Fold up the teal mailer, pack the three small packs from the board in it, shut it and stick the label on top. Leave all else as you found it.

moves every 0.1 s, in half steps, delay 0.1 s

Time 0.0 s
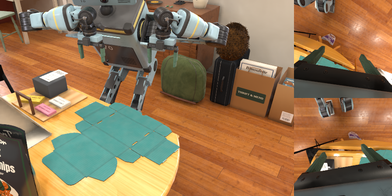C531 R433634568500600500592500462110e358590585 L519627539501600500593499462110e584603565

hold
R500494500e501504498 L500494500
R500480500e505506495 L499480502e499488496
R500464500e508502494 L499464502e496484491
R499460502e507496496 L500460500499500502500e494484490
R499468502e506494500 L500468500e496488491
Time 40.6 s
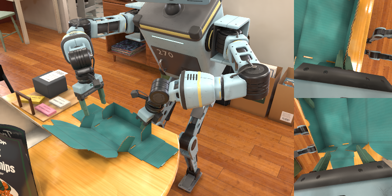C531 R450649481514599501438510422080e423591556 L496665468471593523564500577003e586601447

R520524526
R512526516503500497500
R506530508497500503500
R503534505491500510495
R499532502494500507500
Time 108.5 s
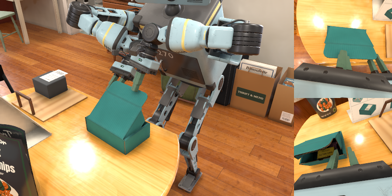C531 R458639499453563439422503563034e420574565 L487622471464588470435500576000e575567453

R427490526521478485509
R441486497519486476500
R449484472518494472510
R455482459516498469500e495494526
R457484458515500469510e500494508
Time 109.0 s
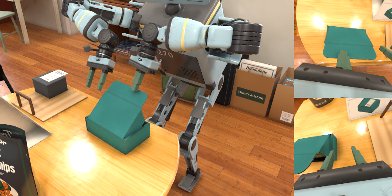C531 R442636497476582448417510555052e411571587 L487622471464588470435500576000e575567453

R460482456515500469500
R467482454515500469513
R492486446515498469500
R517488436515498469513
R544492427512496470500
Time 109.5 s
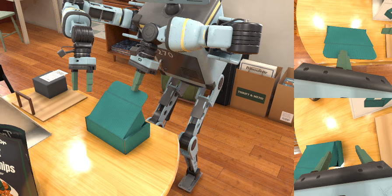C531 R437632483502592461422526557089e413573578 L487622471464588470435500576000e575567453

R564494424510496472510
R570500425509498475500
R567508427508498479500
R562526432504498486500e546522427
R553542440
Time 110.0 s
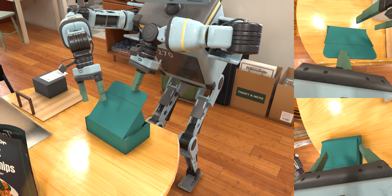C531 R455634463522592469428537558099e425580556 L487622471464588470435500576000e575567454

R533548463
R514548487 L501504502
R505534503 L506518510501502498500
R508516510 L512536516503504497500
R509510513 L518548517503504495500
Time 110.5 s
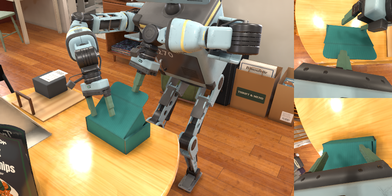C531 R460643459522592468427537558099e428584551 L488626473465589471436500577000e575568453

R508512508 L518552517506502493500e495516497
R506512508 L516558519508500492500
R508512508 L512558516509500490500
R506512508 L509560513506500491500
R506514508 L506560508506500493500
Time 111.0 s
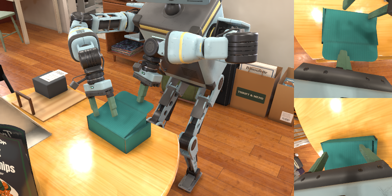C531 R462645461522592468427537557099e427584552 L492642477472593477437500578000e572575451

L503552503
L499540498
L497534495e489510501
L493532494e492508500
L490532489e487518501
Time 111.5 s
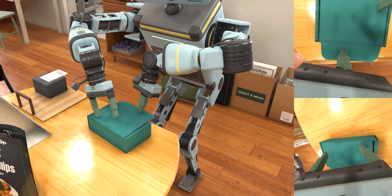C531 R462646462522592468427537557099e427585552 L492652477473594479437500578000e570580451

L487532486
L489528489501500498500
hold
hold
hold
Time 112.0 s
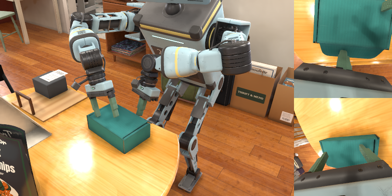C531 R463646462522592468427537558099e427585552 L491654476473594477437500577000e569581451

hold
hold
R487476486 L510504511506496493500
R471452469 L522484525511490489500
R451462452 L527466530514488487500
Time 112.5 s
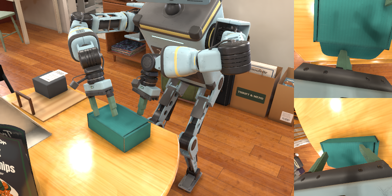C531 R458640457522592468428537558099e428584551 L494652479479596481433500574000e569580451

R443490443 L529456531514488485500
R460504463 L523456523515490481500
R485502486 L512458516520490480500
L509458513522490479500
L508462510520490478500
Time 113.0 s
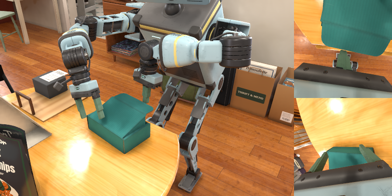C531 R452640451523592469428538558099e433586545 L498641484494600494426500568000e568576452

L505478505512494487500
L501494502
hold
hold
hold
R498528506500504500500 L499504496505506497500
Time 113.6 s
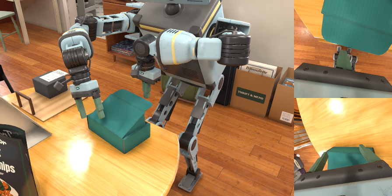C531 R452640451523592468428537558099e433586545 L499638485500600500424500566000e567575452

R499556510500508500500 L496506491505510495500e501504498
R499568512500508500500 L491506487503508497500e496500501
R503562513500506500500 L487502486
R511560513 L487502486
R513552512 L485504486
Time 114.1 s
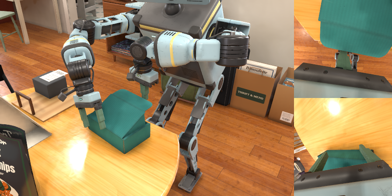C531 R453656454521592467431537562099e430593548 L497639481503600502428500569000e566576453

R508532508 L482514481499500502500
R503510503 L476524475
L470530471497498503500
L468530471
L469526469497500503500
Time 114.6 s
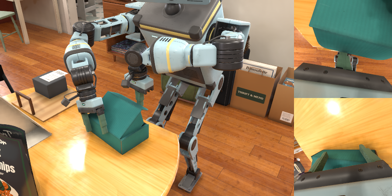C531 R453660455520592467431538562099e429595548 L491645475502600501428500569000e562580453

L470524471
L480526482
R506504502 L491524494
L498516499499500502500
hold
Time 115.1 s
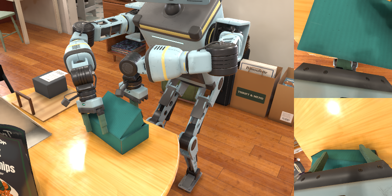C531 R453660455521592467431538562099e429595548 L487651471501600500428500569000e560584453

hold
L498496499
L499490498
L494490492
L489496489
L490504491
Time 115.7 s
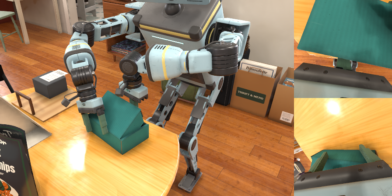C531 R453660455521592467431538562099e429595548 L486649471500600500428500569000e559583453

L497508497
L500510500
L500512500
hold
hold
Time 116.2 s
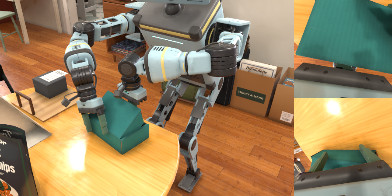C531 R453660455521592467431538562099e429595548 L486651470500600500428500569000e559584453

R492476506500498500480
R480452511501498498460e488468513
R477440517501498496500e484466521 L501508498
R482446522503500490460
R489452526502502484472
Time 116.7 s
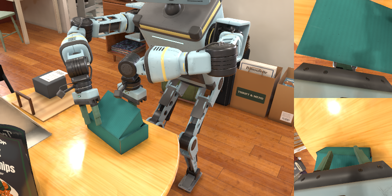C531 R449649459524592468433540562052e426589553 L485651470500600500428500569000e559584453

R496456532503502482466
R504460538503500482500
R513466543504500485476
R528480551503502490500
R540492552
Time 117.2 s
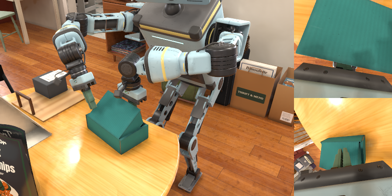C531 R452639470536588469440547564000e418586563 L485651470500600500428500569000e559584453

R535508540
R523520523
R513526514
R510524511
R510526509502498499500 L502504501
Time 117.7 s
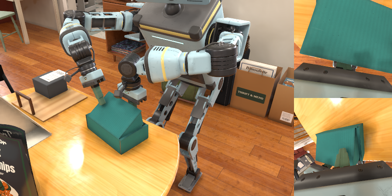C531 R458643477536588468440548564000e415586568 L485651470500600500428500569000e559584453

R509522506 L502500501
R509524506 L504494501
R509526506 L508484502499500502500
R507526504 L525470507496508507500e531476494
R505522503e501502498 L543462509491516510500e553468489
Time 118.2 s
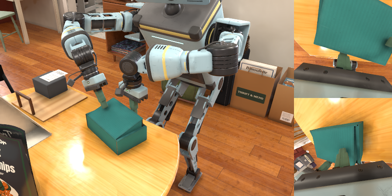C531 R459648478536588469440548564000e415589568 L488647471498600499430500571000e562582452

R503522503 L543464501488522515500e563472488
R501520502 L534466490487526517500
R500522500 L526468486487528519500
R500522500 L522472487487526517500
L515482491493516511500
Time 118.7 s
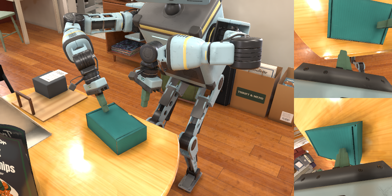C531 R460652479537588469440548564000e415590568 L497638470481597488448500586000e579576450

L505494497
R500512500502500501500
hold
R499504504
R492474516500502500500
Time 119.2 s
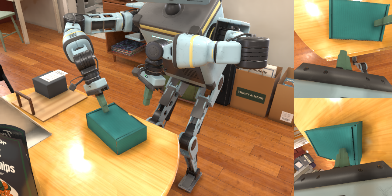C531 R460652479536588469440548564000e415590568 L498637469479597488450500587000e581577450

R482444537498504499510
R469442562492508498506
R459468584490512497500
R454484593489514495500
R454486595489514495507
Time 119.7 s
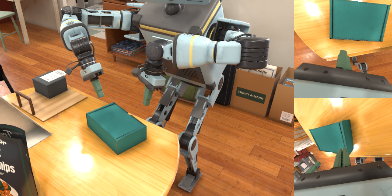C531 R451642496535585460447553566002e407586592 L498637469479597489450500587000e581577450

R456486596488514497500e489510627
R456486594488512497500e500510631
R454488595488512497500
R454486593489514495505
R453484593489514495500
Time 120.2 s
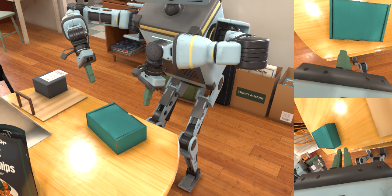C531 R439638522531578446458563565013e408591628 L498637469479597489450500587000e581577450

R449486592486516496504
R443488588485520496500
R438486585481522495505
R433486581479526492500
R429486579477528492505e582534590
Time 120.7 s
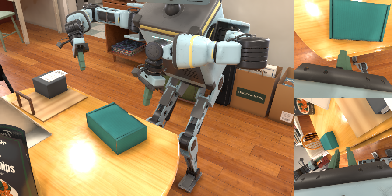C531 R423634546523566429474575561022e425599661 L498637469479597489450500587000e581577450

R428486578477528494500e581538577
R426486577475528493503e579540562
R422488575475528493500e572536550
R419492572477528494500e557532534
R415498571477528492500e546534523
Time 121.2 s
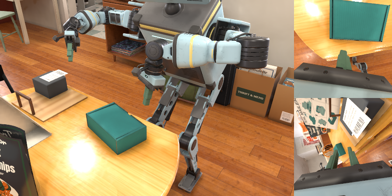C531 R402630566505547412493588547030e444609677 L498637469479597489450500587000e581577450

R417500563477526494500e536538514
R448502538486516496500e517524505
R482500512
hold
hold
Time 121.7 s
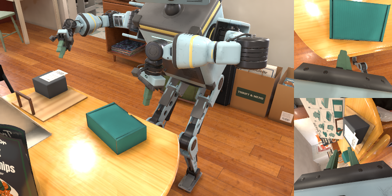C531 R390630574496537407502593537030e449614679 L498637469479597489450500587000e581577450

hold
hold
R502536494489502501500
R505570489479502503500e515538498
R503580488475502502500e510542492
R502572484479502501500e503540488
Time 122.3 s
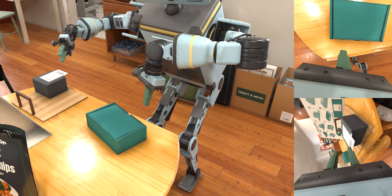C531 R391639573495527404501596527030e450620678 L498637469479597488450500587000e581577450

R501546473487502501500e489516489
R499520465e473494486
R498508460e466482487
R498506462500502500500e466478487
R498502477
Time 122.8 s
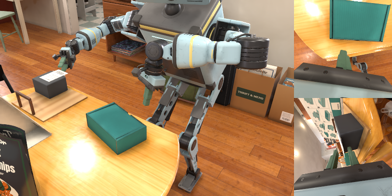C531 R391648564494519402501598519030e444620674 L498637469479597488450500587000e581577450

hold
hold
R500500500500500500470
hold
hold
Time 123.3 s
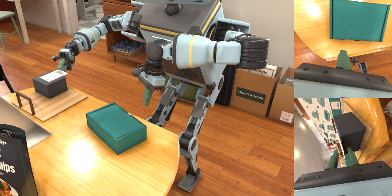C531 R391648562493519402501598519014e443619674 L498637469479597488450500587000e581577450

hold
hold
hold
hold
hold
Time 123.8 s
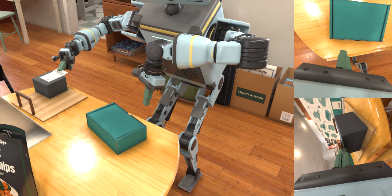C531 R391647562493517402502599517001e443620674 L498637469479597488450500587000e581577450

R501488502
R503466505e495460509
R503444505
R502432501
R499426498
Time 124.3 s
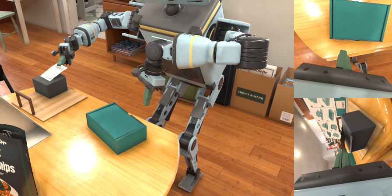C531 R391636563493519402502598519000e443612676 L498637469479597488450500587000e581577450

R499430498
R501456498
hold
hold
hold
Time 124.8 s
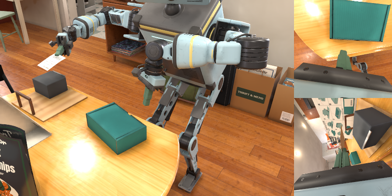C531 R391627562493519402501598519000e443607676 L498637469479597489450500587000e581577450

R524500465
R548500430498504499500
R558502414498506499500
R558502416498506501500 L499500496499502502500
R558502416499506502500 L492498475498514506500
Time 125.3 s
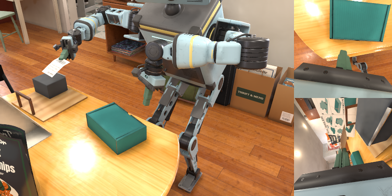C531 R403627546490517402502598517000e435605671 L498637469479597488451500587000e581577450

R558500416500506500500 L485498455499526510500
R560502415498506499500 L482498443498532514500
R558502416 L482496442498534514500e530514496
R557500418498504499500 L482494443498532514500
R560502421498506499500 L481496445498532514500
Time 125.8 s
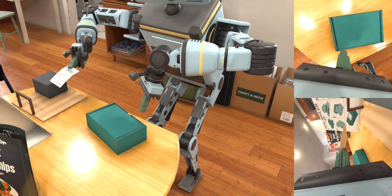C531 R419627523485516402503599516000e417599651 L494636455466594494477498597000e588581448

R566504422500506500500 L483498446500532515500
R568504425501506498500 L483496446500532515500
R573504428499506496500 L480496449498534514500
R574506431499508496500 L477496455498534514500
R576508433499508496500 L472498466500532515500
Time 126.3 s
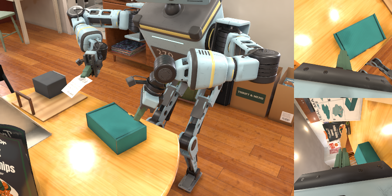C531 R438629503480516403506599515000e405595615 L489635441454589506508498600000e590588447

R578506434500506494500e502504354 L466500479500532515500
R578506434500506494500e513506359 L457502497503534513500
R577506436500506494500e526512364 L451502512503534511500
R577508436500506494500e539518370 L444504524503534511500
R575510437499506496500e546518380 L442504532505532512500
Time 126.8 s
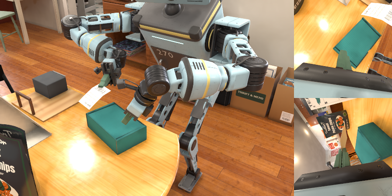C531 R462631484475517405513598514000e410598578 L475636441449583525542499591000e579594447

R567514443499504496500 L441504536505532512500
R555520455499504496500 L445506535503530511500
R531516475 L465504522502520507500
L488500507
hold
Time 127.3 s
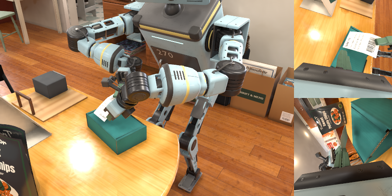C531 R471634476473517405516598513000e419604561 L466637447450579536558499581000e566599450

hold
R500500500
hold
hold
R504522499
